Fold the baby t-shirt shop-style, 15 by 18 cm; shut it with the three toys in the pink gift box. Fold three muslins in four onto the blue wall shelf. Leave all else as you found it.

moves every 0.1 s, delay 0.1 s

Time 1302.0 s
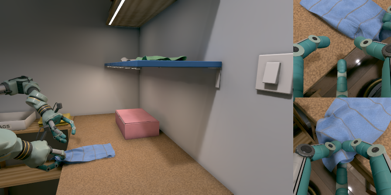C510 R414594418537557573564541435002t500490644i508503643m492504643e388542307 L407584451570565470495462408046t500531647i527485647m473484647e317531519

L535494504501496503500
L537494504501496503500
L538495504502496503500e527491476
L538497504502495503500
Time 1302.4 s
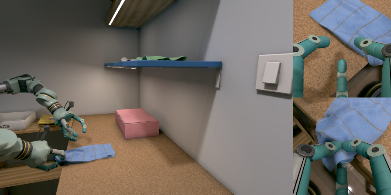C510 R414594418537557573564541435002t500490644i508503643m492504643e388542307 L421582453568568474501463407046t500531647i527485647m473484647e325529513

L538499505501495503500
L537500504501496503500
L537502504501496502500
L537504503501496502500
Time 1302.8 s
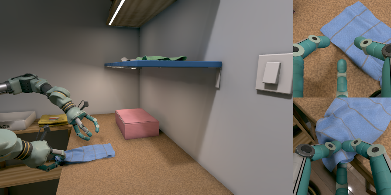C510 R414594418537557573564541435002t500490644i508503643m492504643e388542307 L438583455566572479508465407046t500531647i527485647m473484647e337528501

L536505503501496502500
L533505502501496502500
L525504502501497502500
L516502501
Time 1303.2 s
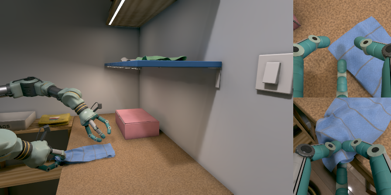C510 R414594418537557573564541435002t500490644i508503643m492504643e388542307 L450585456565574483513466407046t500531647i527485647m473484647e344531492

L507501501
hold
hold
hold
hold
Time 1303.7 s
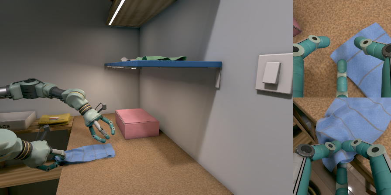C510 R414594418537557573564541435002t500490644i508503643m492504643e388542307 L453586456565574483514467407046t500531647i527485647m473484647e348533487

L498500501
L498502501
L498503501
L499503500
L499502500
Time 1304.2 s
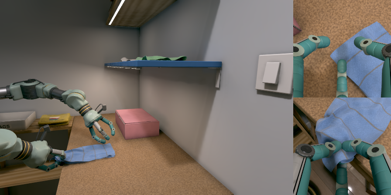C510 R414594418537557573564541435002t500490644i508503643m492504643e388542307 L453587456565574483514467407046t500531647i527485647m473484647e348533488

L499502500
L498502500
L498503500
L498502500
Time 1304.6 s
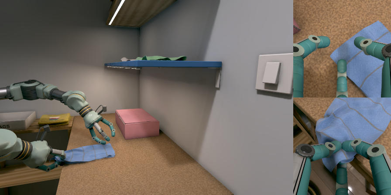C510 R414594418537557573564541435002t500490644i508503643m492504643e388542307 L453588456565574483514467407046t500531647i527485647m473484647e348534488

L499502501
L499502501
L499502500
L498502500
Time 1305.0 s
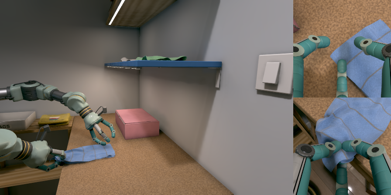C510 R414594418537557573564541435002t500490644i508503643m492504643e388542307 L453590457565574483514467407046t500531647i527485647m473484647e348535488

L498502500
L498503501
hold
Lm499500500
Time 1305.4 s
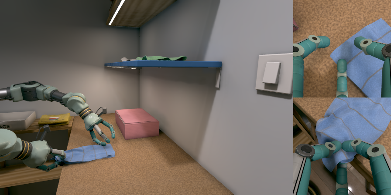C510 R414594418537557573564541435002t500490644i508503643m492504643e388542307 L453591457565574483514467407044t500531647i527485647m475486646e348536488

L499499500
Lm498498501
Lm497498501
Lm497498501
Lm497497501
hold
Lm497497501
L499500499m496497501
L501500498
L503500498
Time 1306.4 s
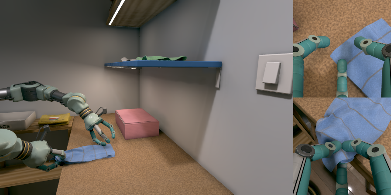C510 R414594418537557573564541435002t500490644i508503643m492504643e388542307 L453591457565574483514467407045t500531647i527485647m475485646e348536487

L506501497
L508501496
L509501495
L509501494m496498502
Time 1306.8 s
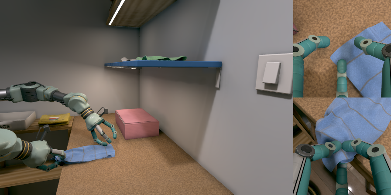C510 R414594418537557573564541435002t500490644i508503643m492504643e388542307 L455591456565575484514467407045t500531647i527485647m474485646e350537485

L509501494
L509501494m495498502
L508501493
L508501493
